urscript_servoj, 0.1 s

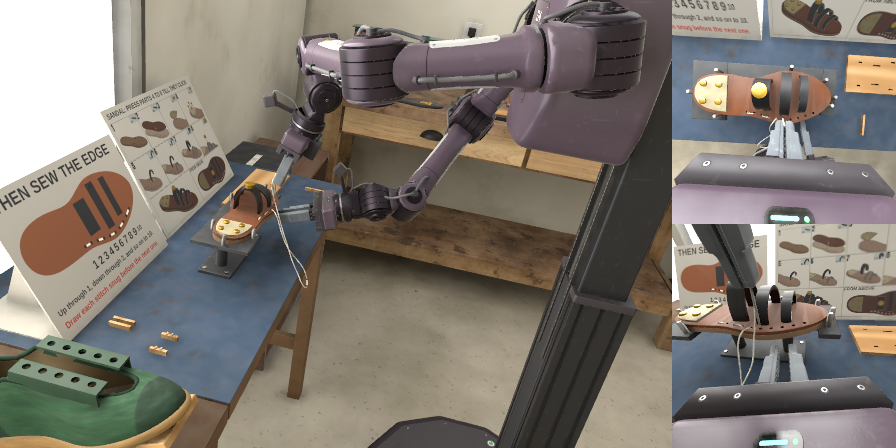R joints 22 26 -82 79 47 -21 -137, 551 -48 83, 94 20 -29, 21 -98 0, 12. L joints 77 9 -91 74 -74 -29 -30, 558 -17 182, 32 0 -95, -2 -100 -1, 1. Torso joints 860. Base. Camera 269 1064 646, 13 -89 -44, -97 -21 14
servoj([0.3908, 0.4466, -1.4305, 1.3741, 0.8248, -0.3641, -2.3842]) # right
rq_move(226) # right
servoj([1.3382, 0.1509, -1.5901, 1.2873, -1.2948, -0.5007, -0.5201]) # left
rq_move(252) # left
set_torso([0.860])
set_base([0.000, 0.000, 0.0000])

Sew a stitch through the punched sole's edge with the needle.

servoj([0.4004, 0.3843, -1.4292, 1.3295, 0.8246, -0.3767, -2.3993]) # right
servoj([1.3319, 0.1504, -1.5944, 1.2862, -1.2864, -0.5051, -0.5224]) # left
rq_move(254) # left
set_base([0.000, 0.000, 0.0001])
